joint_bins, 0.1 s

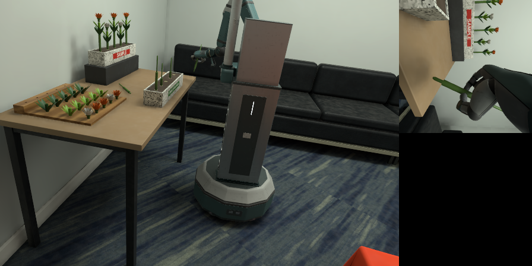R joints -55 26 146 -62 -49, 349 383 900, 73 24 -64, -7 96 29, 2, tips 18 34 106, 19 57 107, 7 45 63. Torso joints 586. Base. Camera -1659 235 1281, 90 3 -43, 8 -99 11

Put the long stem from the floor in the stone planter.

121 126 127 128 118 0 128 128 128 128 128 128 128 128 128 128 128 128 128
